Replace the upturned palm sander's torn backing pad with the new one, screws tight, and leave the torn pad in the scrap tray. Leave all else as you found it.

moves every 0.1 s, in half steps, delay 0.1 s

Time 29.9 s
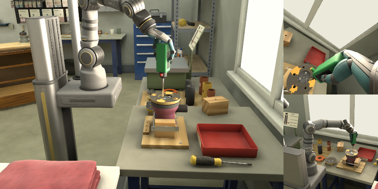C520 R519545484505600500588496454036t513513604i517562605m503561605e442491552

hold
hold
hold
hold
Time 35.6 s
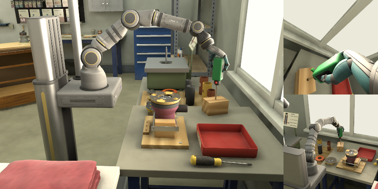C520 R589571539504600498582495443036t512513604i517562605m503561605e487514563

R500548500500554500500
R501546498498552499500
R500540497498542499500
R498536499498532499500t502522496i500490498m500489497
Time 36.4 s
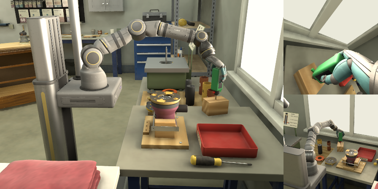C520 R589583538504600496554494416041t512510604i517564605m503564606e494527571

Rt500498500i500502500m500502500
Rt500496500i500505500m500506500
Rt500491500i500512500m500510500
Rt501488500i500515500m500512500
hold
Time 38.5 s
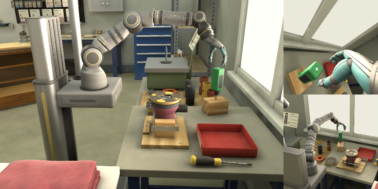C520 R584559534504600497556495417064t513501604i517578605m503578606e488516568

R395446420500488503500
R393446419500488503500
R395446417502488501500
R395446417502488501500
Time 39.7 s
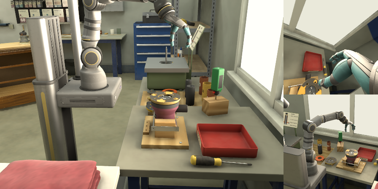C520 R534533496504600498571496430064t513501604i517578605m503578606e445491554

R424458441
R444470455499494502500
R469482472500496500500
hold
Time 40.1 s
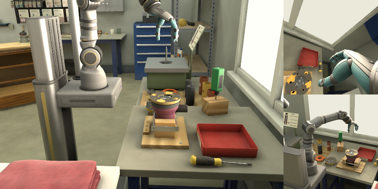C520 R520526486503600498575496434064t513501604i517578605m503578606e439491553

hold
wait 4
R502502501
hold
hold
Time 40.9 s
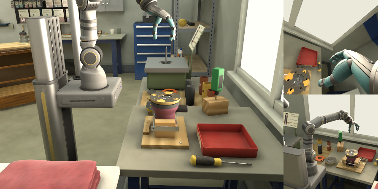C520 R518525484503600498576496435064t513501604i517578605m503578606e439491553

R503500500
hold
hold
hold
hold
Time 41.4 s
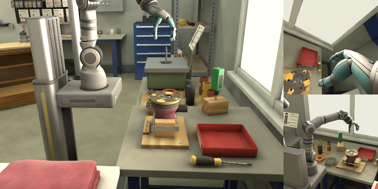C520 R519525484503600498576496435064t513501604i517578605m503578606e439491553

R501506498
R501516498e500516500
R501530498e500530500
R502544501e500546500
R502556501e498554499
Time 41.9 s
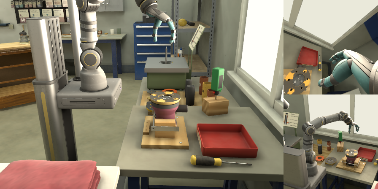C520 R519528484503600498576496435064t513501604i517578605m503578606e439492553

R502568501e497558500
R501568498e498558499
R501564498e498558499
R501558498e500558500
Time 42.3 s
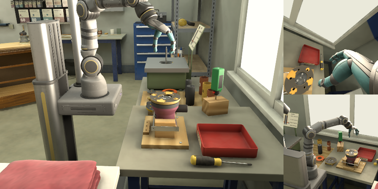C520 R519539484503600498576496435064t513501604i517578605m503578606e438503553

R500558500e500558500
R500558500e500558500
R500556500e500558500
R501556498e500558500
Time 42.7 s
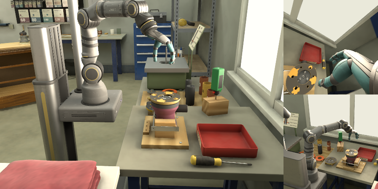C520 R519548484503600498576496435064t513501604i517578605m503578606e438510553

R503556500e500558500
R503558500e500558500
R500558500e500558500
R500558500e500558500
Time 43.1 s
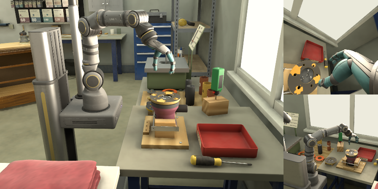C520 R519557484503600498576496435064t513501604i517578605m503578606e438519553

R500556500e500558500
R501556498e500558500
R501556498e500558500
R501556498e500558500
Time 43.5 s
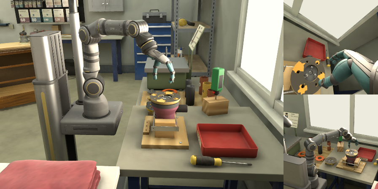C520 R519566484503600498576496435064t513501604i517578605m503578606e438529553

R501552498e502558501
R502542501e503556500
R502530501e503542500
hold
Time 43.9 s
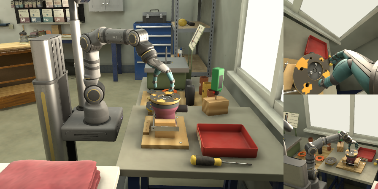C520 R519574484503600498576496435064t513501604i517578605m503578606e439538553

hold
hold
R501502498
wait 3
Rt500498500i500502500m500493499
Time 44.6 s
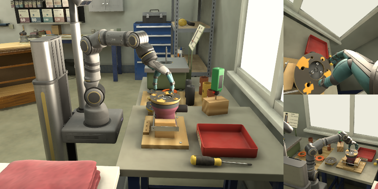C520 R519575484503600498576496435064t513501604i517578605m503578606e439541553

Rt500495500i498506500m501474489
Rt500491500i496509499m501464473
Rt500491499i496508498m502470463
hold
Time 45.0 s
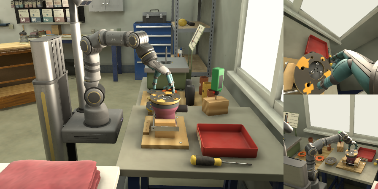C520 R519575484503600498576496435059t513494604i515586605m504545586e439541553

Rm501495484
hold
Rm500500496
hold
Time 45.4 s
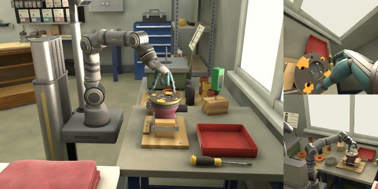C520 R519575484503600498576496435060t513490603i513589604m505537563e439541553

Rm500500499
hold
Rt500502501i500493502
R500502500t500507501i500487502
R500506500t500512501i500484501
R500508500t500511501i500488500
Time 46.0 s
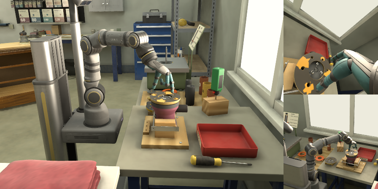C520 R519575484503600498576496435052t513493604i513579606m505537562e439541553

R501508498t500509501i500489500
R501508498499500502500t500505499i500488500
R501508498t500503498i500488500
R501508498t500506499i500488500
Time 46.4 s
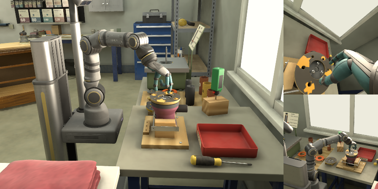C520 R519576484503600498576496435033t513505605i513564606m505537562e439541553

R500508500t500509500i500494500
R500508500t500511500i500494500
R500510500t500511500
R501512498t500511500
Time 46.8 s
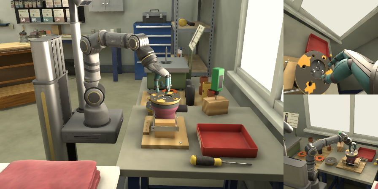C520 R518578484502600497576496435018t513515605i513554606m505537562e438541553

R501512498t500502499i500496499
R501512498t501509498i502489497m500500499
R500512500t500504500i500501500m500500501
R500512500i499504501
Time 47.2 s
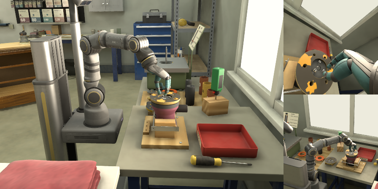C520 R519580484502600497576496435005t513524604i514547604m505537562e438541553

R500512500t499499501i499504501
Rt500509497i501491497m500500498
Rt500502500i500501500m500500499
hold
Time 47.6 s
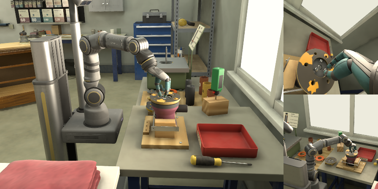C520 R518581484502600497576496435000t513529603i514546604m505537562e438541553

Rm500500501
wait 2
R501506498
R501510498
R501514498
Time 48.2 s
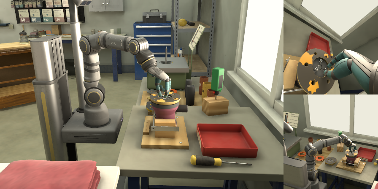C520 R518582484502600497576496435005t513527605i513552605m505537563e438541553

R500514500
hold
hold
hold
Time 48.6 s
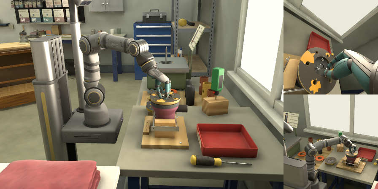C520 R518583484502600497576496435005t513527605i513552605m505537563e438541553

R501502498t500503500i500498500
Rt500505500i500496500
Rt500505500i500496500
Rt500505500i501495500
Rt500502499i500498499
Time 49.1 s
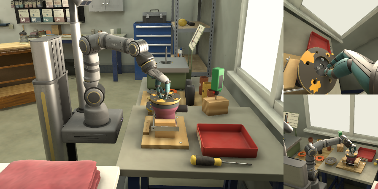C520 R518583484502600497576496435001t513530605i513549606m505537563e438541553

Rt500502499m500500499
Rm500500498
R501500498
R501496498i500499500m500500498
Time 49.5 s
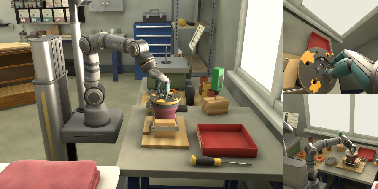C520 R518583484502600497576497435001t513530605i513549605m505537562e438541553

R501488498
R500478500
R502470501
R502468501i500498499
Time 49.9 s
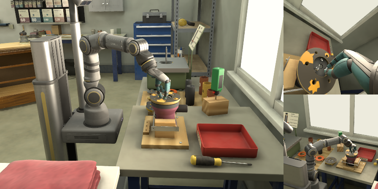C520 R518581484502600497576496435001t513530605i513549605m505537560e438541553

R503476500
R501486498t500503499
hold
hold
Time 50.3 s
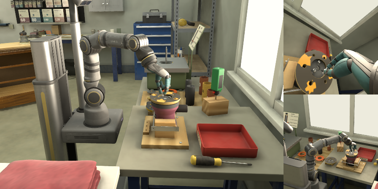C520 R518578484502600497576497435000t513530604i513549605m505537560e438541553

hold
R503498515500504500500
R505498535500508500500
R507496568502516501500
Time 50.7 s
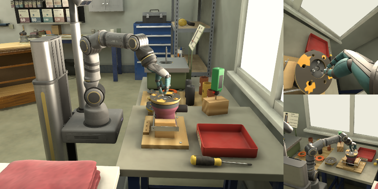C520 R518578485502600497575497434000t513530604i513549605m505537560e437541553

R510496593502524501500
R511494617500532500500
R511496630500538500500
R511506635500542500500
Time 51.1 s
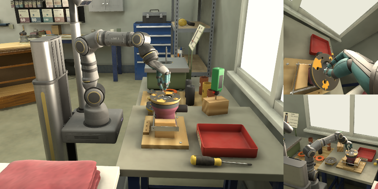C520 R520577497502600498568497427000t513530604i513549605m505537560e431541554

R511522635500546500500
R510548627500550500500
R507570619500554500500
R505588605500558500500
